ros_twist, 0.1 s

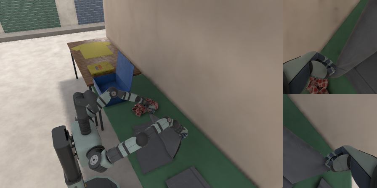R 702 -211 248, 0 -1 -100, 100 -1 0, 0, tips 15 40 102, 19 50 106, 3 46 104, -10 42 102. L 682 208 143, 0 0 -100, -100 0 0, 0, tips 14 -37 102, 17 -49 105, 3 -48 104, -10 -43 102. Base. Camera 0 -903 1330, 37 72 -59, 90 -44 2

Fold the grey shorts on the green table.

right_twist: {linear: {x: 0.014, y: -0.004, z: 0.076}, angular: {x: 0.00, y: 0.00, z: 0.00}}
right_gripper: {position: 0.000}
right_thumb: {thumb_x: 0.000, thumb_y: 0.000, thumb_z: 0.000}
right_index: {index_x: 0.000, index_y: 0.000, index_z: 0.000}
right_middle: {middle_x: 0.000, middle_y: 0.000, middle_z: 0.000}
right_ring: {ring_x: 0.000, ring_y: 0.000, ring_z: 0.000}
left_twist: {linear: {x: 0.021, y: 0.003, z: 0.031}, angular: {x: 0.00, y: 0.00, z: 0.00}}
left_gripper: {position: 0.000}
left_thumb: {thumb_x: 0.000, thumb_y: 0.000, thumb_z: 0.000}
left_index: {index_x: 0.000, index_y: 0.000, index_z: 0.000}
left_middle: {middle_x: 0.000, middle_y: 0.000, middle_z: 0.000}
left_ring: {ring_x: 0.000, ring_y: 0.000, ring_z: 0.000}
cmd_vel: {linear: {x: 0.000, y: 0.000}, angular: {z: 0.00}}
